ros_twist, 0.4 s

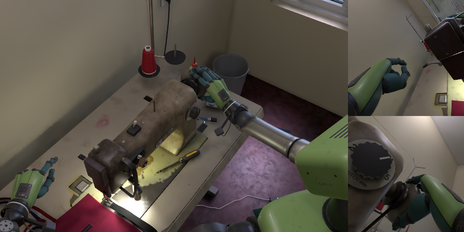R 777 76 948, 80 51 -31, 21 24 95, 96, tips 15 -12 123, 22 106 124, 4 109 124, -12 103 121, -28 101 104. L 449 592 962, 59 -19 -79, -75 23 -62, 0, tips 33 -78 95, 29 -110 121, 6 -40 64, -10 -37 59, -22 -37 54. Camera -173 336 1908, 64 -12 -76, -18 -98 1

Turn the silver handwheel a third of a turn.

right_twist: {linear: {x: -0.005, y: -0.005, z: -0.008}, angular: {x: -0.06, y: 0.02, z: 0.01}}
right_gripper: {position: 0.090}
right_thumb: {thumb_x: 0.003, thumb_y: 0.000, thumb_z: 0.001}
right_index: {index_x: 0.000, index_y: 0.000, index_z: 0.000}
right_middle: {middle_x: 0.000, middle_y: 0.000, middle_z: 0.000}
right_ring: {ring_x: 0.000, ring_y: 0.000, ring_z: 0.000}
right_little: {little_x: 0.000, little_y: 0.000, little_z: 0.000}
left_twist: {linear: {x: 0.000, y: 0.000, z: 0.000}, angular: {x: 0.00, y: 0.00, z: 0.00}}
left_gripper: {position: 0.000}
left_thumb: {thumb_x: 0.000, thumb_y: 0.000, thumb_z: 0.000}
left_index: {index_x: 0.000, index_y: 0.000, index_z: 0.000}
left_middle: {middle_x: 0.000, middle_y: 0.000, middle_z: 0.000}
left_ring: {ring_x: 0.000, ring_y: 0.000, ring_z: 0.000}
left_little: {little_x: 0.000, little_y: 0.000, little_z: 0.000}
